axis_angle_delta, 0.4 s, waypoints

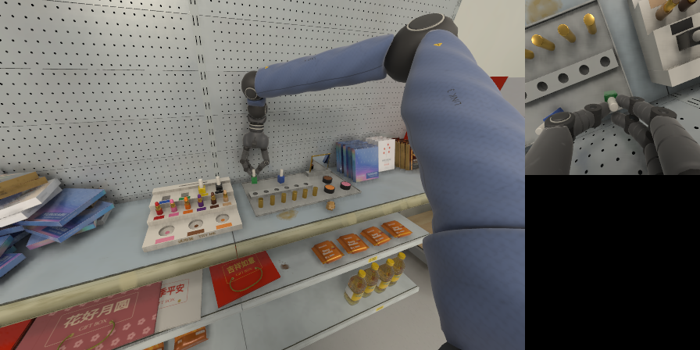R 835 -218 94, 0 8 -100, 41 91 7, 4, tips 0 -15 175, 15 14 178, -15 9 176. Base. Head -18 28. Camera 144 -33 451, 84 -27 -47, -31 -95 0

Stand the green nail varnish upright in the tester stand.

position: -2.0 3.2 5.9; rotation: 0.38 0.12 0.92 2.2; gripper: 0.0; thumb: 0.0 0.7 -0.3; index: 0.0 -0.9 -0.3; middle: 0.0 0.0 0.0
base: 0.0 0.0 0.0
